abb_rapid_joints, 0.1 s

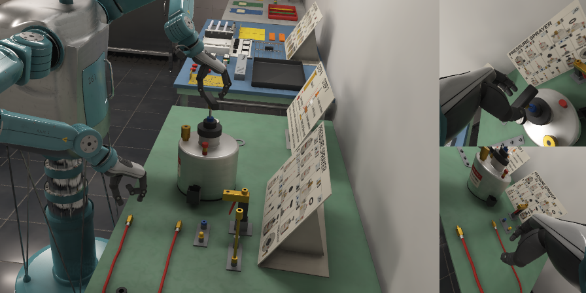R joints 85 100 -111 135 56 -30 17, 328 -342 178, 0 0 -100, 87 50 0, 20, tips 15 22 124, 15 72 126, 6 43 74. L joints 127 12 -116 108 76 -73 110, 489 31 337, 0 -1 -100, -98 -21 0, 40, tips 15 -19 124, 24 -75 125, 6 -74 125. Torso joints 322. Base. Camera 604 -1276 868, -5 88 -48, 99 10 6
T_ROB_R: MoveAbsJ [84.8,100.2,-110.6,134.6,56.3,-29.9,17.0], vmax, fine, tool0;
T_ROB_R: g_MoveTo 20.0;
T_ROB_R: Set_thumb [15.1,22.4,124.2];
T_ROB_R: Set_index [15.5,71.5,125.6];
T_ROB_R: Set_middle [5.9,43.3,73.7];
T_ROB_L: MoveAbsJ [126.6,12.0,-116.4,107.8,75.7,-72.7,109.9], vmax, fine, tool0;
T_ROB_L: g_MoveTo 40.1;
T_ROB_L: Set_thumb [15.4,-19.0,124.1];
T_ROB_L: Set_index [23.8,-74.6,125.2];
T_ROB_L: Set_middle [5.8,-73.8,124.6];
Set_torso [321.6];
Set_base [0.0,0.0,0.0];

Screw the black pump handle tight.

T_ROB_R: g_MoveTo 19.8;
T_ROB_R: Set_thumb [14.9,22.5,124.2];
T_ROB_R: Set_index [15.4,70.9,125.6];
T_ROB_R: Set_middle [6.3,43.3,73.2];
T_ROB_L: MoveAbsJ [124.9,9.8,-117.0,106.3,75.9,-74.9,114.3], vmax, fine, tool0;
T_ROB_L: g_MoveTo 39.8;
T_ROB_L: Set_thumb [15.5,-18.9,124.2];
T_ROB_L: Set_index [23.8,-74.1,125.8];
T_ROB_L: Set_middle [5.8,-73.3,125.2];
Set_base [0.0,0.2,0.0];
